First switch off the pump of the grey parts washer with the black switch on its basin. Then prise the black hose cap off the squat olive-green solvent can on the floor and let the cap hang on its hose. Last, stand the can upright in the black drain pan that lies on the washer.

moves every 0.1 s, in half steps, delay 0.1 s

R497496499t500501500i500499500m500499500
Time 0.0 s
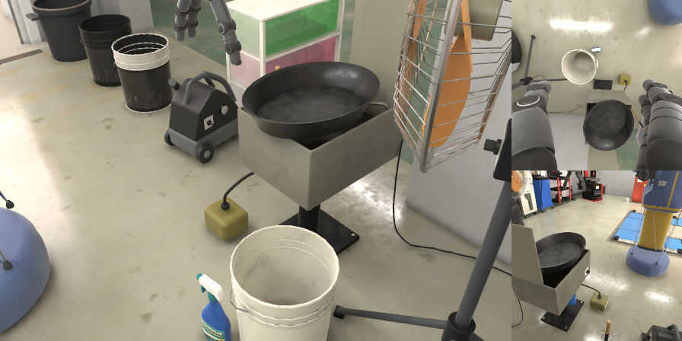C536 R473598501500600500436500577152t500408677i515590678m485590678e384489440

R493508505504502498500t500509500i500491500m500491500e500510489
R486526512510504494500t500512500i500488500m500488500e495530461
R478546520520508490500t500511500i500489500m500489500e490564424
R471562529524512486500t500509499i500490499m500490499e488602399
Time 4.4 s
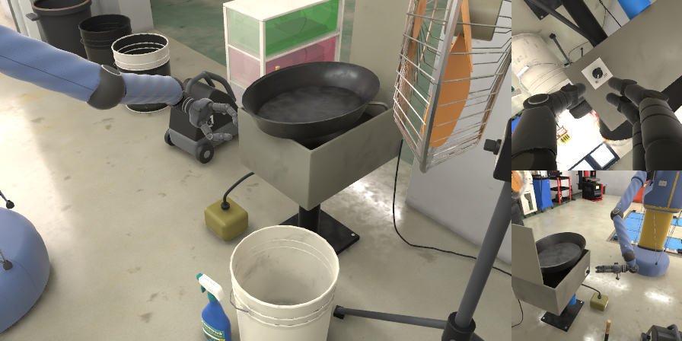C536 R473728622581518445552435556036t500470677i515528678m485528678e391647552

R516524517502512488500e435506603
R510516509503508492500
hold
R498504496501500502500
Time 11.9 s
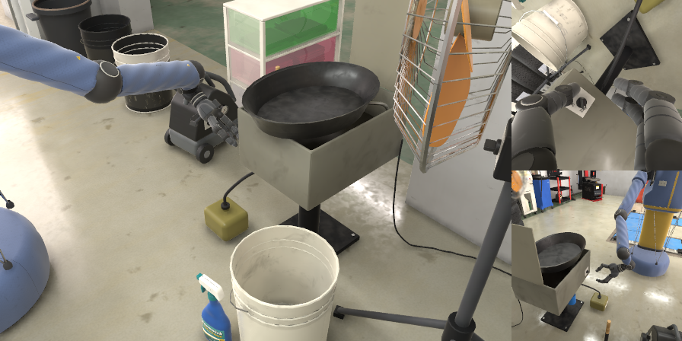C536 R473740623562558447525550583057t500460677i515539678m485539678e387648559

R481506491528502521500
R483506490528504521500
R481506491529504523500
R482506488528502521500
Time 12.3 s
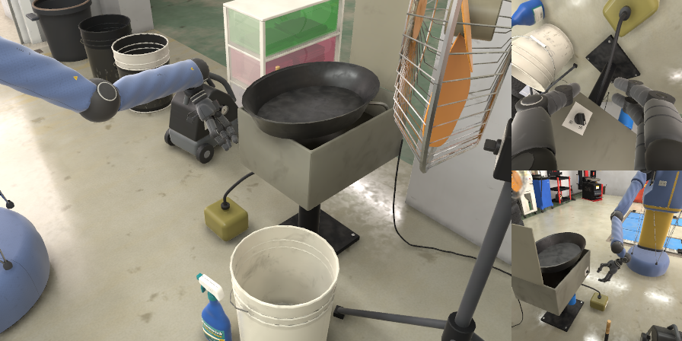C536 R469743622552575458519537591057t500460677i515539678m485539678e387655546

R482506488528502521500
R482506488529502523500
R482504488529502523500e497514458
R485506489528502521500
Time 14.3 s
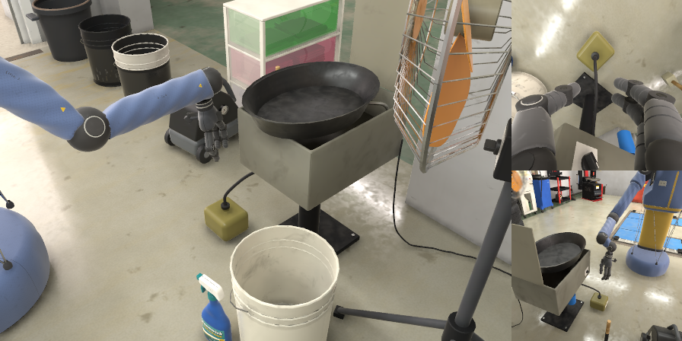C536 R460748619519598497517500599057t500460677i515539678m485539678e384665527

R498514501e503514501
R498526501e503528503
R500534500e502538504
R499544498e500542500
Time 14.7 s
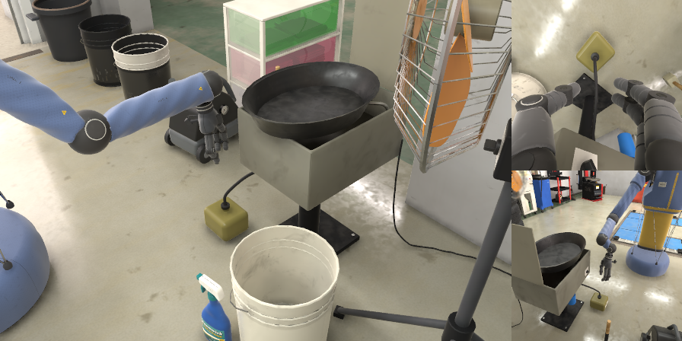C536 R460752619519598497517500599057t500460677i515539678m485539678e384668527

R497548499e501540497
R497542499e502540499
R498540501e501540502
R498536501e501538502
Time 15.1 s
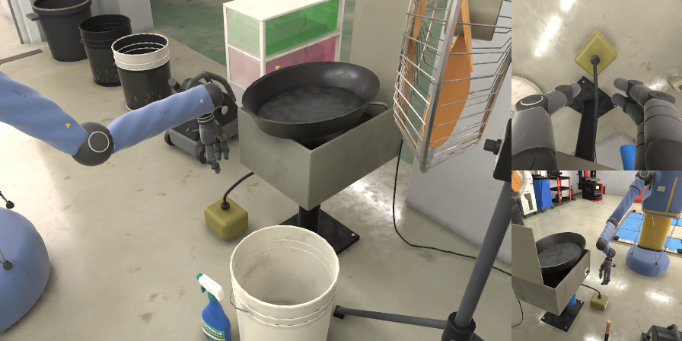C536 R460762619519598497517500599057t500460677i515539678m485539678e384678527

R498536501e501538502
R500532500e503538501
R499534498e503540501
R499536498e501540502
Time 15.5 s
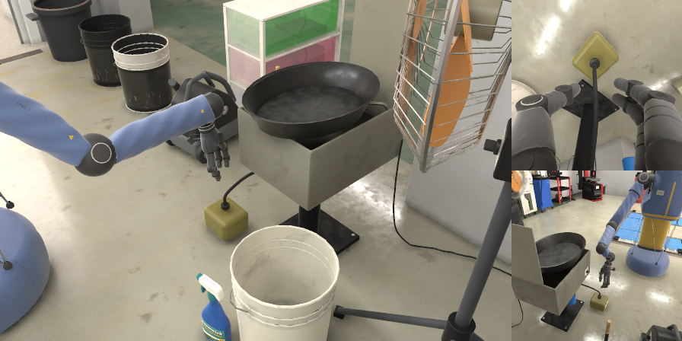C536 R460771619519598497517500599057t500460677i515539678m485539678e384687527

R498538501e501540502
R498538501e501540502
R498536501e501540502
R498536501e501538502
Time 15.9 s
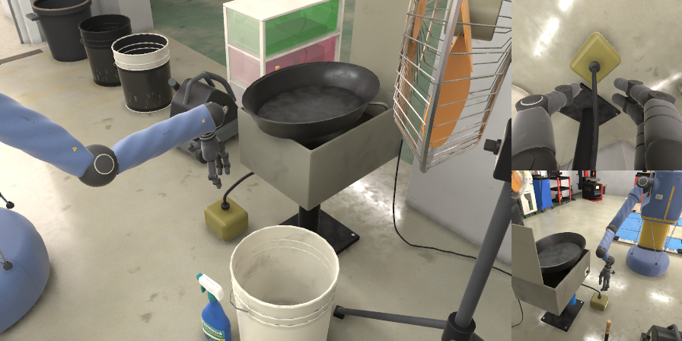C536 R460780619519598497517500599057t500460677i515539678m485539678e384696527

R500534500e503538501
R499536498e503540501
R497532499e501540502
R498524501e502536504
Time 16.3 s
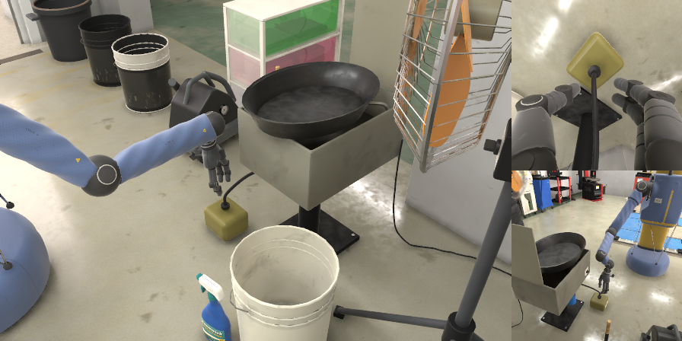C536 R460789619519598497517500599057t500460677i515539678m485539678e384705527

R500512500e502522504
hold
R498496501
hold
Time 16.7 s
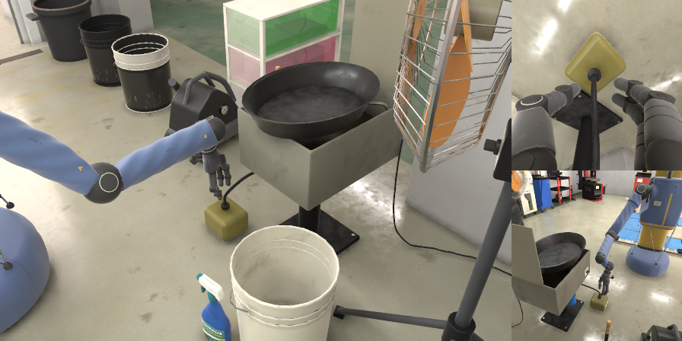C536 R460793619519598497517500599057t500460677i515539678m485539678e384710527

hold
hold
R501518497500498500500t500502500i500498500m500499500
R504540494500496500500t500508498i500493499m500494499
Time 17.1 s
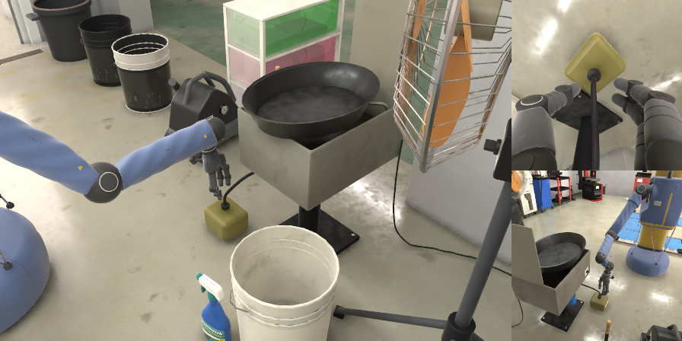C536 R460793619519598497516500599057t500460677i515539678m485539678e384710527

R504554490t500504500i500497500m500497500
R505552491500498500500t500510498i500492498m500492499
R506544493t500501500i500499500m500499500
R507534495501498497500t500509498i500492499m500493499
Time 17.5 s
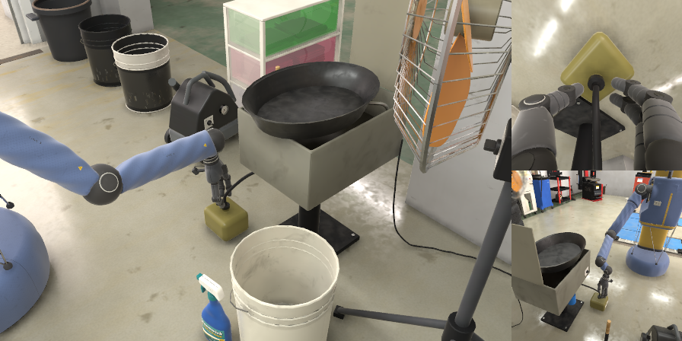C536 R461804617518598496515501599046t500466676i515534678m485535677e384710525

R505528496t500497501i500502501m500501501
R504524498
R502512499
hold
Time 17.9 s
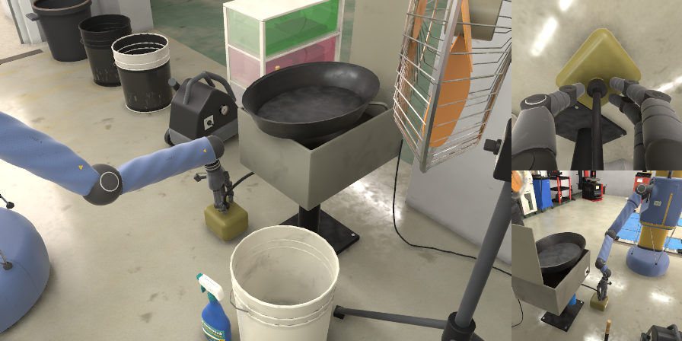C536 R462812616519598497514501599043t500467676i515532678m485533678e384710525

hold
R500496500t500503500i500496500m500496500
Rt500504500i500495500m500495500
Rm500495500
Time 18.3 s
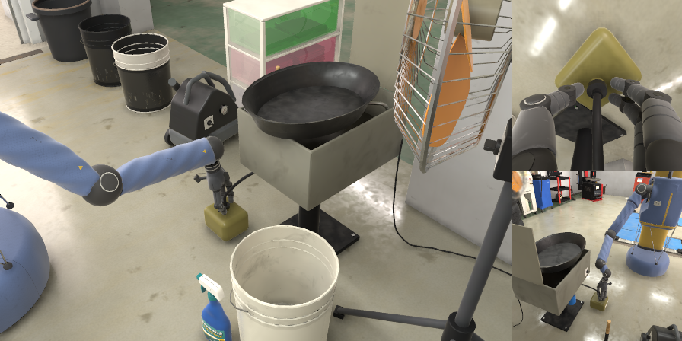C536 R462812616519598497514500599042t500467676i515532678m485532678e384710524

Rt500504500i500495500m500495500
Rt500504500i500495500m500495500
Rt500504500i500495500m500495500
Rt500501500i500495500m500495500
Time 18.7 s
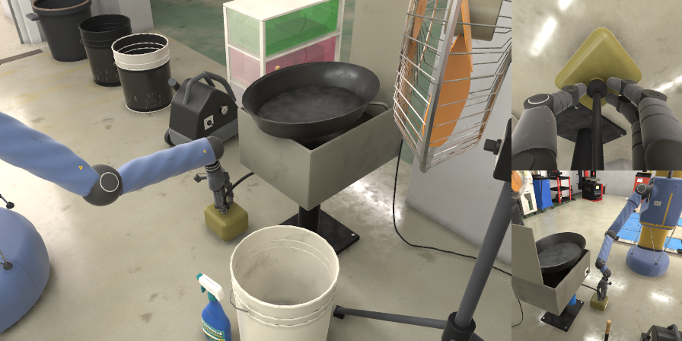C536 R462812616519598497514500599032t500472676i515526678m485526678e384710524

Rt500499500i500495500m500495500
Ri500501500m500495500
Rt500499500i500501500m500495500
Rt500506499i500495499m500497499
Rt500516495i500487496m500489496
Rt500517495i500485496m500488495
R497496499500500494500t500517494i500485495m500486495
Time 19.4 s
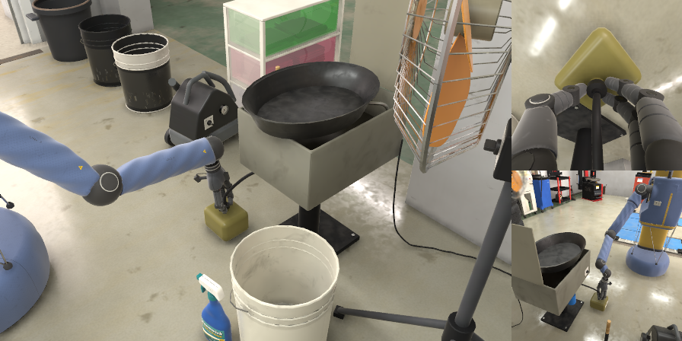C536 R462812616519598497514500599026t500473676i515523678m485520678e384710524

R496494500497500488500t500518493i500484494m500485494
R494492500498500484500t500519493i500483494m500484494
R492488501498500479500t500522491i500481493m500482492
R494484500497500477500t500525489i500480492m500480491
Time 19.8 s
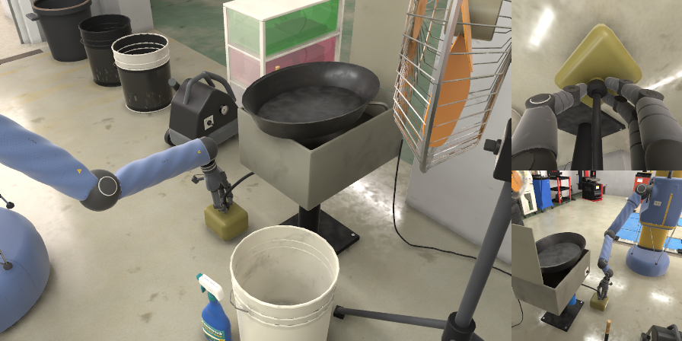C536 R462812616528596496514500599025t500473676i515522678m485520678e384712520

R494482502496500480500t500526489i500479492m500480491
R493484503498500486500
R496482500500500489500
R497482499500500494500
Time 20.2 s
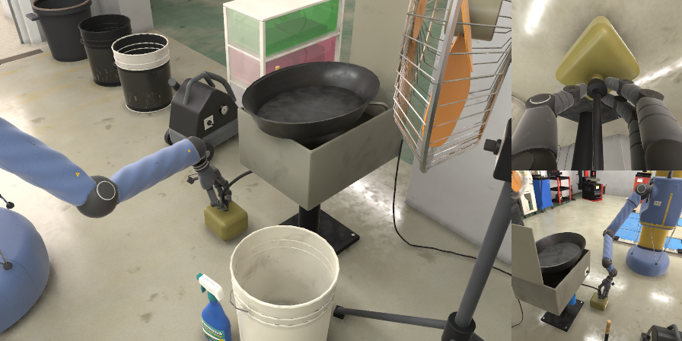C536 R461809617539592494514500599024t500474676i515522678m485519677e384712514

R498484501
R498488501499500498500
R500494500
Rm500482493
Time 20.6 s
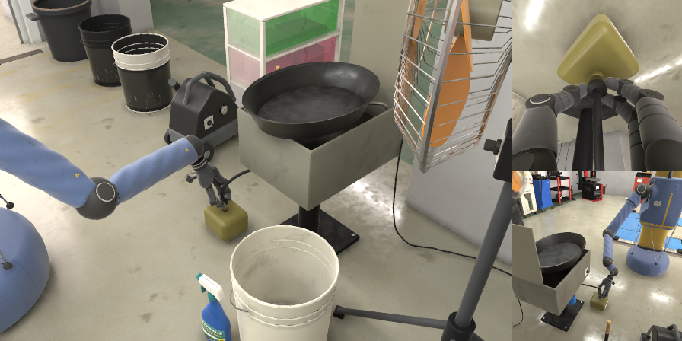C536 R461807617542591494514500599024t500474676i515522678m485518677e384712512

hold
R500494500
hold
hold
R506496489499508498500
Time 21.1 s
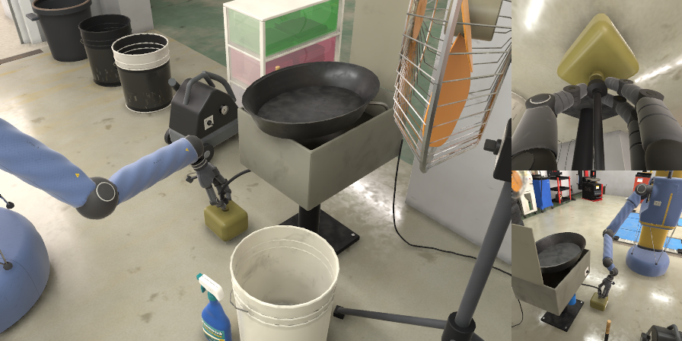C536 R461807617542591494514500599023t500474676i515522678m485517677e384712513

R515498479498518496500
R520502470498526496500i500478491m500484494
R523502462498534494500
R524504460497536493500
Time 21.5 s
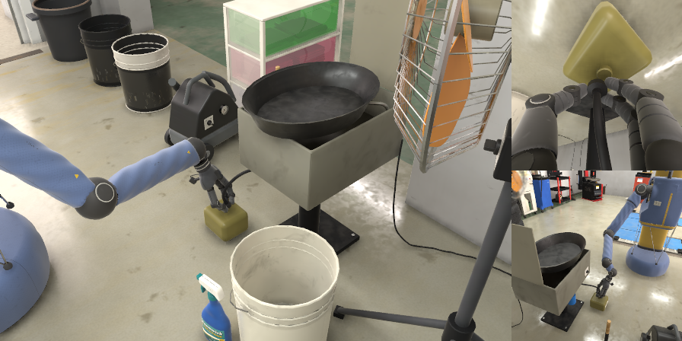C536 R464808613542590488525501597023t500474676i515523678m485517677e383713514

R524504464496536491500
R523508467496538491500
R524506470496538491500
R533508469498536494500
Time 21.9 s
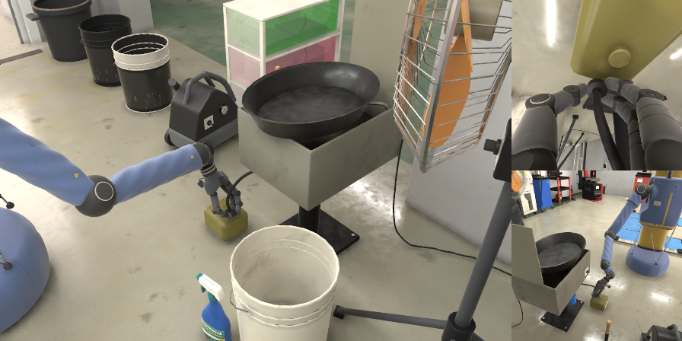C536 R470811603541587473554501584024t500474676i515522678m485518677e381714518

R537512469499534498500
R538522476501530502500t500526489i500478492m500481492
R538534482504524505500
R534528499507514506500
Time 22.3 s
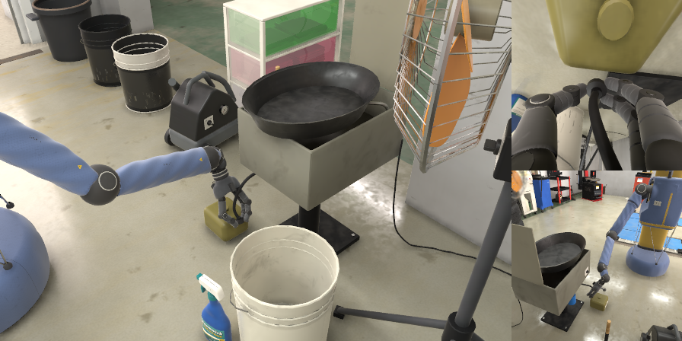C536 R478816597534587463573501568024t500473676i515522678m485517677e382712527

R531522507509508505500
R527520513509504505500
R521516513509502505500
R510506509506500504500
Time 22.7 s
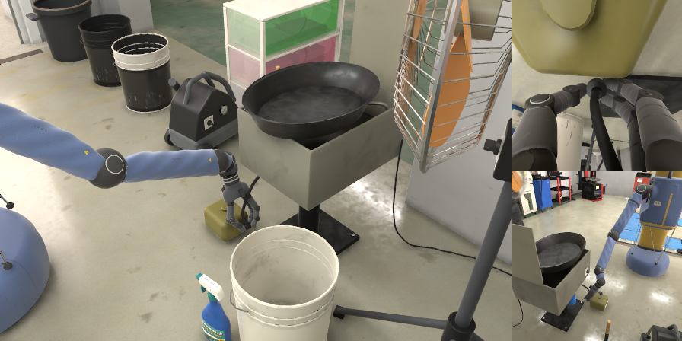C536 R484822598529589465576500565024t500473676i515522678m485517677e385706539

hold
R499496498
hold
hold
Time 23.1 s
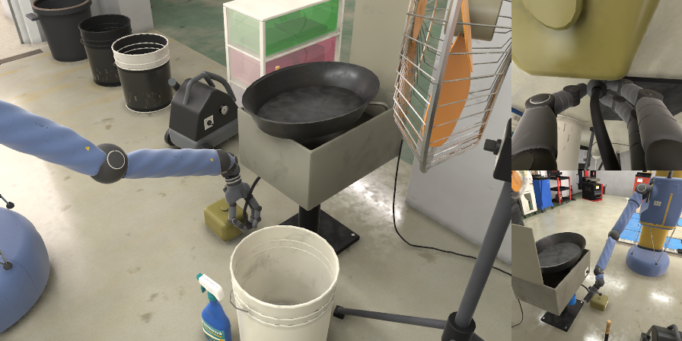C536 R486823599528590467576500565023t500474676i515522678m485516676e386704542

hold
Ri500479492m500484494
Rt500513496i500490497m500492498
Rt500499500i500500501m500499500
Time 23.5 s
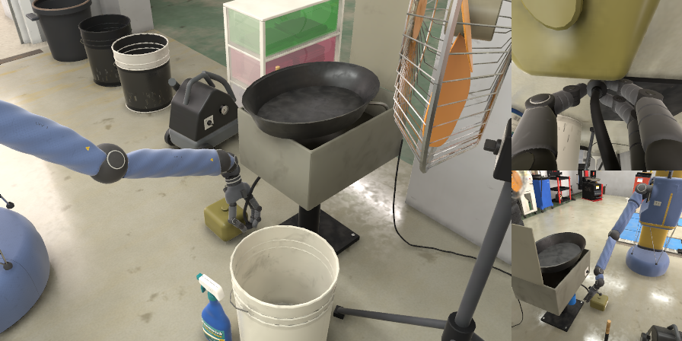C536 R486823599528590467576500565023t500474676i515522678m485516676e386704542

Rt500498500i500501500m500501500
Rt500498500i500503500m500502500
Rt500498499i500503499m500504499
Rt500492500i500510499m500515500
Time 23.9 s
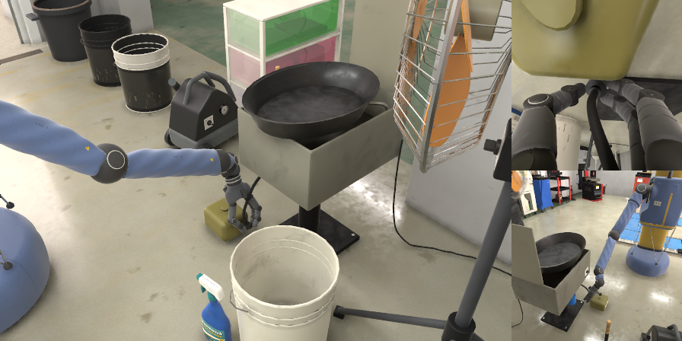C536 R485823599528590467576500565029t500470676i515525679m485518677e386704542

Rt500484500i500517499m500523501
Rt500489501i500513500m500518502
Rt500496500i500507500m500510501
Rt500501500i500502500m500503500
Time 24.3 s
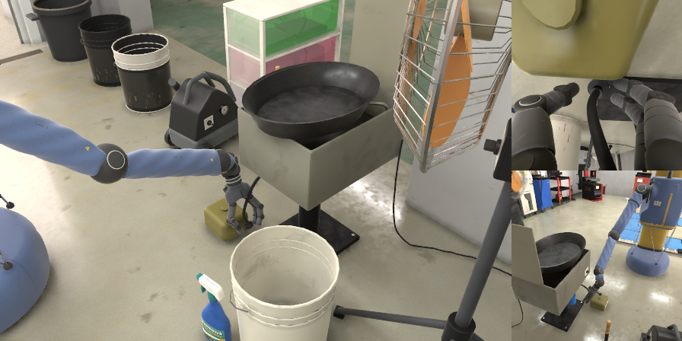C536 R485823599528590467576500565059t500457677i515539678m485538678e386704542

R494486502t500493500i500509500m500510500
R486470508t500483500i500517500m500518500
R480458510t500476500i500524500m500525500
R478450514t500474500i500527500m500527500
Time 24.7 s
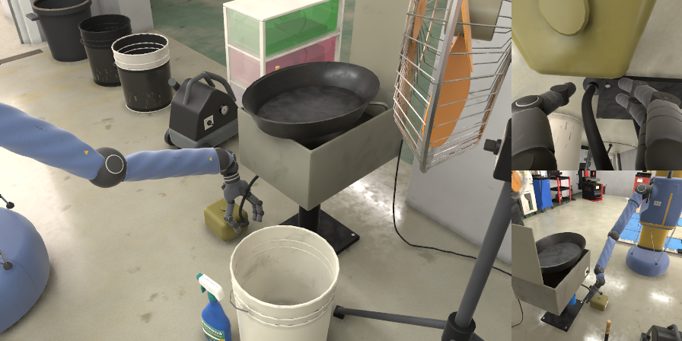C536 R483820600528590467576500565080t500448677i515550678m485551678e385706539

R477448518t500472500i500527500m500523500e495508493
R476450525t500471499i500528499m500522500
R472458531t500484500i500519499
R467466535t500494501m500511500
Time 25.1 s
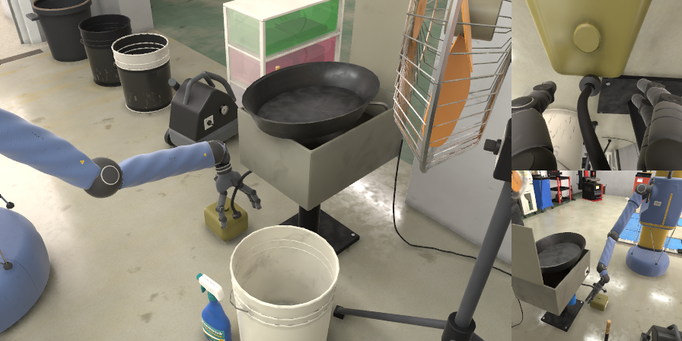C536 R476812605530590467576499565148t500412677i515585678m485581679e382710534

R465476536t500496499m500507499
R460486539t500498499
R458484539t500498499
R459482537m500501500
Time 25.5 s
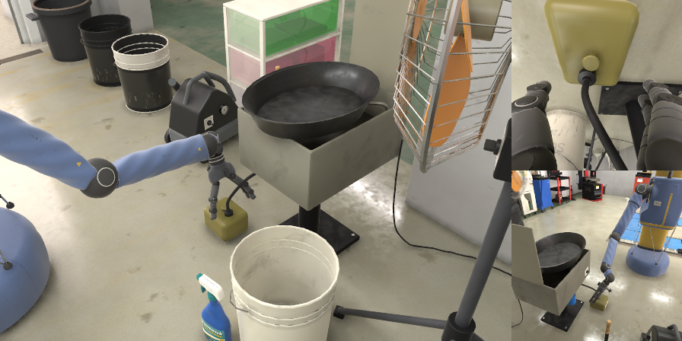C536 R469808613528590467576500565152t500408676i515591678m485590678e378713537

R460482539
R460484539
R462486533
R469486528
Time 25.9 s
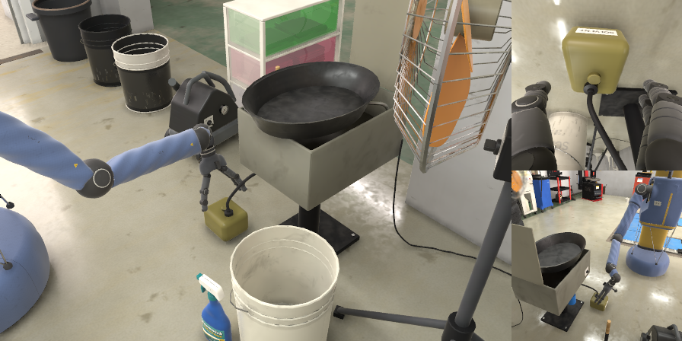C536 R460804621527591468576500565152t500408676i515591678m485591678e373716540

R482488518
R490494508
hold
hold
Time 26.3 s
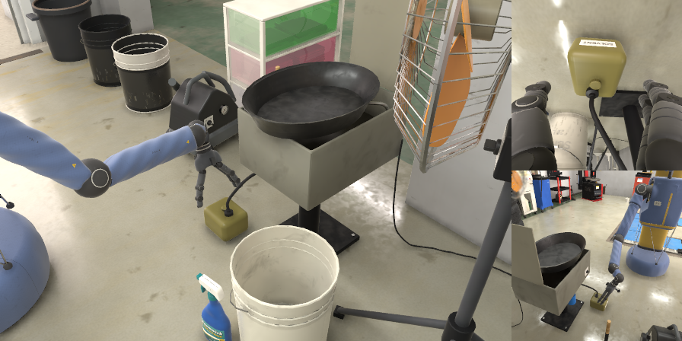C536 R456803624527590467576500565152t500408676i515591678m485591678e371718542

R502498499
R505514491
R508532482
R510544478502500499500
R513546479
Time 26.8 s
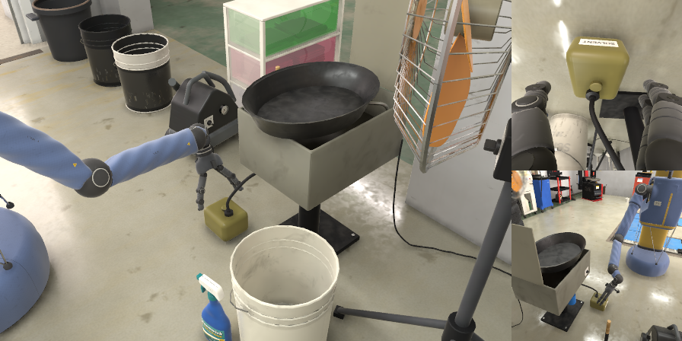C536 R457807623527590467576501565152t500408676i515591678m485591678e371717542

R513546479
R512544482t500505500i500495500m500496500e515484509
R512538486t500506500i500494500m500495500
R511526489i500495500m500495500
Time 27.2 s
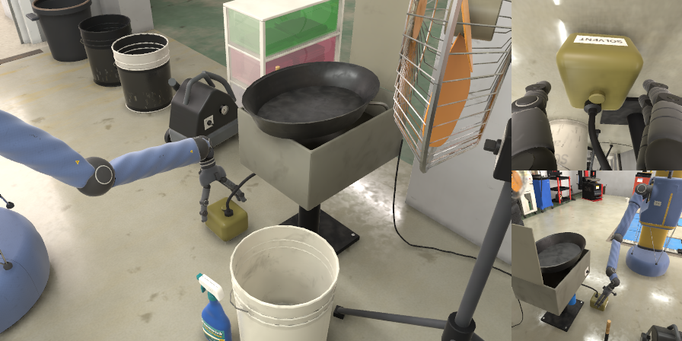C536 R460818618527590467577500564152t500409676i515589678m485590678e374715542

R503514492t500507503i500495502m500495502
Rt500501500i500499500m500499500
Ri500501500
Rt500500499i500498499m500499499
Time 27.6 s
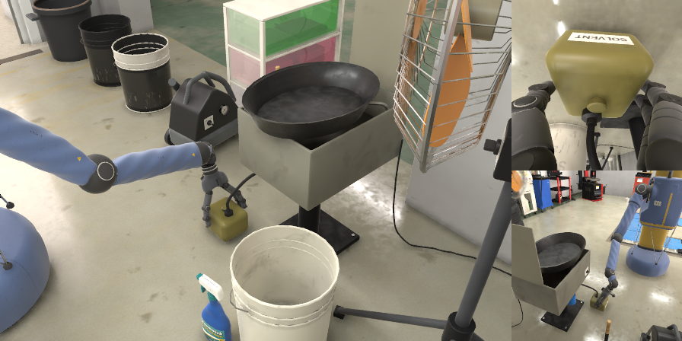C536 R462823617527591468576500564146t500416678i515583679m485584679e375714542

Rt500503499i500496499m500497499
Rt500504500m500496500
Rt500504500i500496500m500496500
Rt500503500i500495500m500495500
Ri500495500
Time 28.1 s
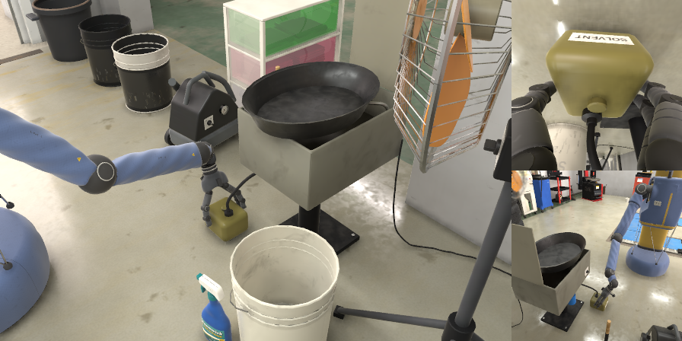C536 R462823617528591468576500565137t500420677i515578678m485579678e375714542

Rt500502500i500495500m500496500
Rt500503500i500499500m500496500
Rt500503500m500496500
Rt500503500m500501500
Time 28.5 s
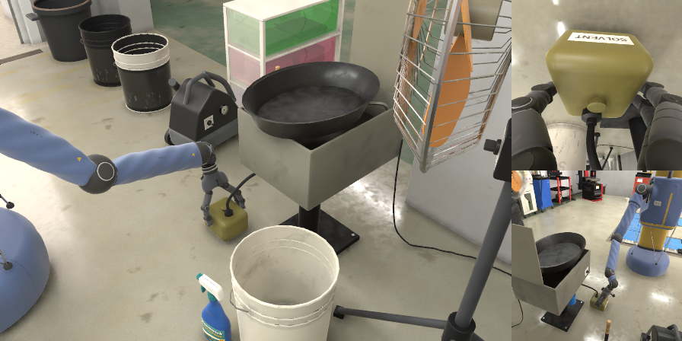C536 R462823617527591468576500565130t500423677i515575678m485575678e375714542

Rt500503500
Rt500503500
Rt500504501i500494501m500494501
Rt500516502i500484502m500484502
Rt500528501i500475502m500476502
Rt500531501i500474502m500475502
R498494501t500531501i500473502m500475502
R492484508m500474502
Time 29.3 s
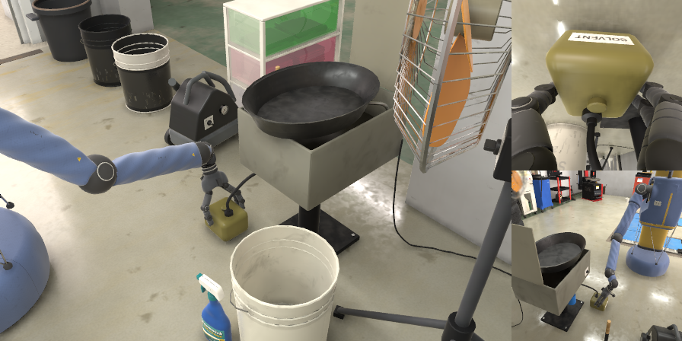C536 R462823617528591468576500565124t500427677i515574678m485574678e375714542

R485472517
R475466534500500500500
R466466549
R455464558
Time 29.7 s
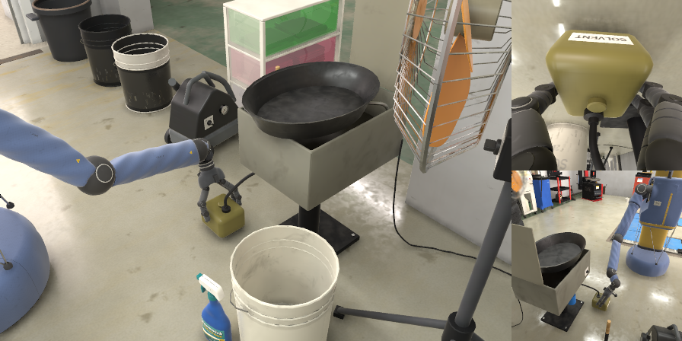C536 R457820621527591468576500565124t500427677i515573678m485573679e374715543

R454468561
R452474561
R454478556
R463480546
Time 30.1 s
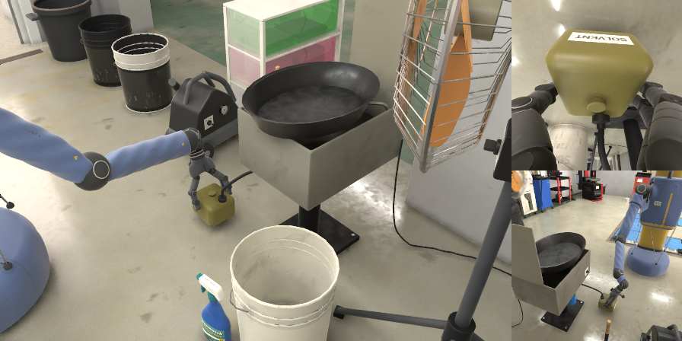C536 R447816634527591468576500564124t500427677i515573678m485573679e369716549

R475482534
R486486519
hold
hold
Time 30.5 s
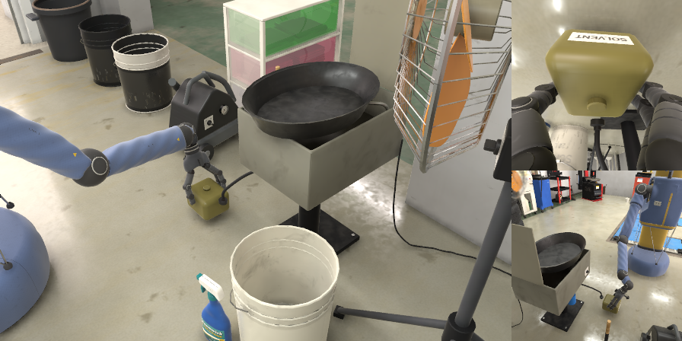C536 R442815640527591468576500565124t500427677i515573678m485573679e366716554

hold
hold
hold
R500490500
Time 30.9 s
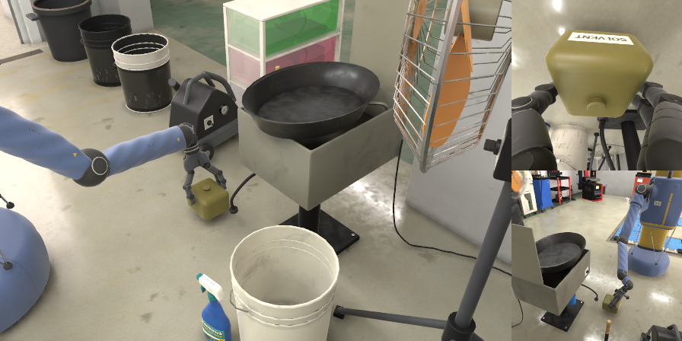C536 R442815640527591468576500565124t500427677i515573678m485573679e366716554

R501490497
hold
hold
hold
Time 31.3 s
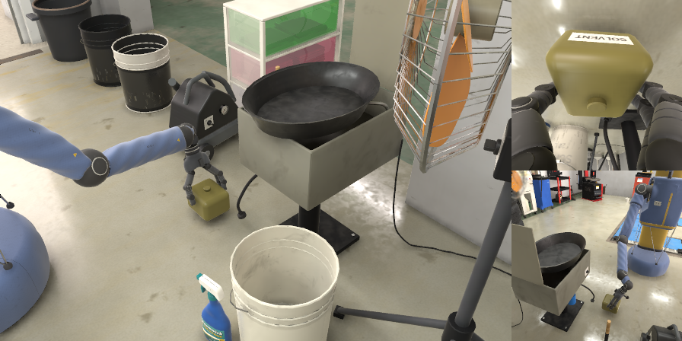C536 R442815639527591468576500565124t500427677i515573678m485573679e366716554

R499488503
hold
hold
hold
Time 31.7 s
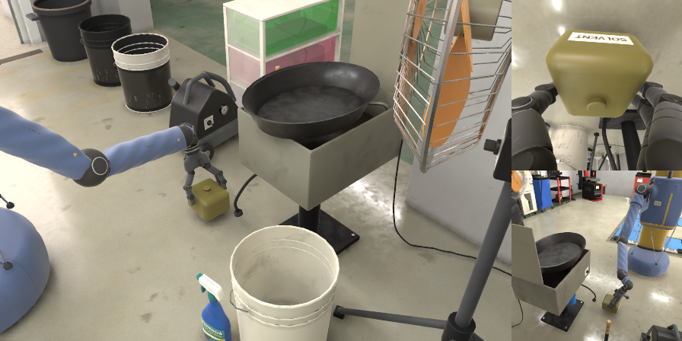C536 R442815639527591468576500565124t500427677i515573678m485573679e366716554

hold
hold
hold
hold
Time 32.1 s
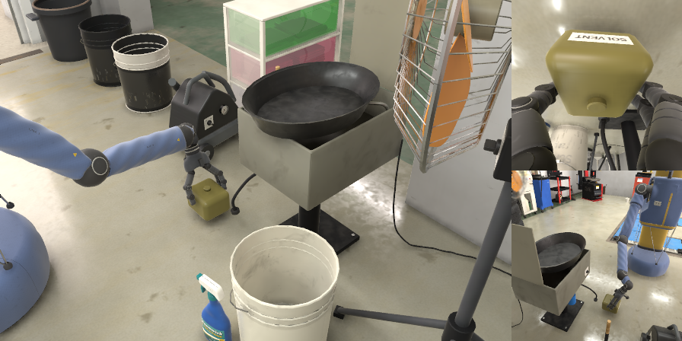C536 R442815639527591468576500565124t500427677i515573678m485573679e366716554

hold
hold
hold
hold
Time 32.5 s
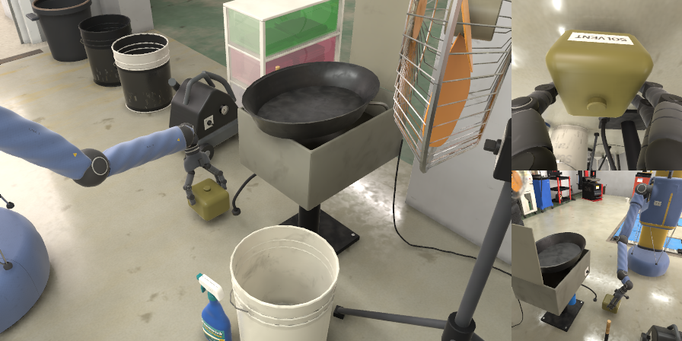C536 R442815639527591468576500565124t500427677i515573678m485573679e366716554

hold
hold
hold
R502464506500494500500
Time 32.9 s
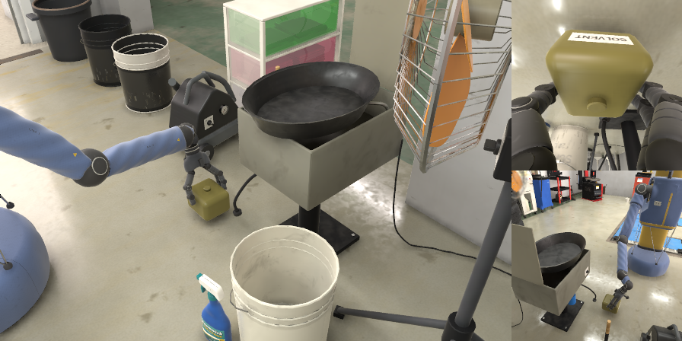C536 R442815639527591468576500565124t500427677i515573678m485573679e366716554

R506436510500486500500
R512408514500480500500
R513394516499476498500
R517386519499474498500e511492500
